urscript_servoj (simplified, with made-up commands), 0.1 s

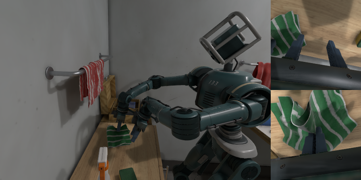R joints 81 15 -92 66 76 -76 54, 587 -70 63, 17 0 -98, 1 100 0, 3. L joints 86 24 -98 102 62 -78 84, 498 55 96, 38 1 -92, -2 100 0, 51. Torso joints 389. Base. Camera 513 781 585, -2 -95 -30, -100 1 3
right: servoj([1.4125, 0.2643, -1.6059, 1.1561, 1.3203, -1.3333, 0.9372])
right: rq_move(247)
left: servoj([1.5069, 0.4268, -1.7183, 1.7846, 1.0790, -1.3575, 1.4671])
left: rq_move(137)
set_torso([0.389])
set_base([0.000, 0.000, 0.0000])

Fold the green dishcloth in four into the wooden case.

right: servoj([1.4207, 0.2707, -1.6006, 1.1689, 1.3246, -1.3452, 0.9407])
right: rq_move(255)
